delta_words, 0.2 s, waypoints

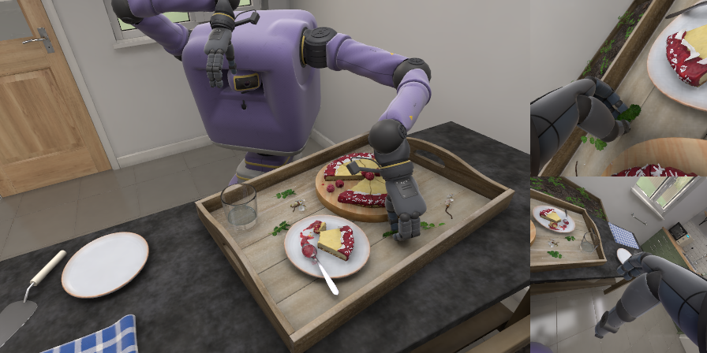R -128 251 857, 0 100 0, -37 0 -93, 83, tips 17 -11 104, 26 92 107, 7 92 107. L 245 497 487, 8 100 2, -22 0 97, 9, tips 17 -25 105, 26 -49 106, 7 -49 106. Camera 522, -5 57 82, 100 8 0

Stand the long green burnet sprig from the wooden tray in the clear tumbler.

R right 0 tipaway 0 L up 5 tipaway 0 close 8t501491498i500505498m500502499
